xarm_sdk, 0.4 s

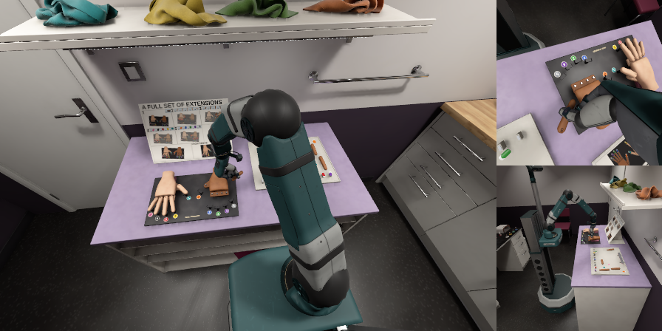R 509 151 105, 22 -56 -80, -28 75 -60, 0, tips 43 40 121, 20 47 121, 6 40 64. Base. Head -9 52. Camera 15 162 781, 61 -9 -78, -15 -99 0
arm.set_servo_cartesian([508.8, 151.0, 104.6, -143.0, 0.4, -158.8])
arm.set_gripper_position(0)
arm.move_thumb(42.8, 39.9, 121.3)
arm.move_index(19.7, 47.4, 121.3)
arm.move_middle(5.9, 40.0, 63.5)
base.move(0.0, 0.0, 0.0)
head.move(-8.6, 51.7)

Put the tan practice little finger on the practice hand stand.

arm.set_servo_cartesian([454.1, 170.4, 104.6, -143.2, 0.0, -113.6])
arm.move_thumb(38.9, 41.0, 122.0)
arm.move_index(20.3, 46.3, 120.9)
base.move(-0.1, 0.0, 0.0)
head.move(-8.5, 51.6)
